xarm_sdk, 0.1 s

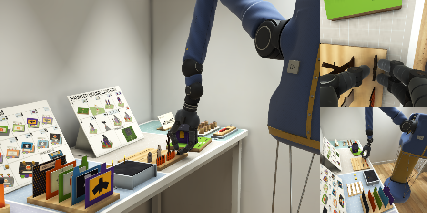R 236 -673 33, 14 -21 -97, -58 78 -25, 13, tips 0 -18 176, 15 17 178, -15 17 178. Base. Camera 1143 1126 551, -41 -90 -17, -91 41 0
arm.set_servo_cartesian([236.1, -673.5, 32.9, -165.4, -0.6, -143.6])
arm.set_gripper_position(71)
arm.move_thumb(0.0, -18.3, 176.4)
arm.move_index(15.2, 16.7, 177.7)
arm.move_middle(-15.2, 16.9, 178.1)
base.move(0.0, 0.0, 0.0)

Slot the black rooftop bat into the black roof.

arm.set_servo_cartesian([235.5, -673.0, 27.3, -165.1, -0.3, -143.7])
arm.set_gripper_position(70)
arm.move_thumb(0.0, -17.9, 176.5)
arm.move_index(15.2, 16.2, 177.6)
arm.move_middle(-15.2, 16.9, 178.2)
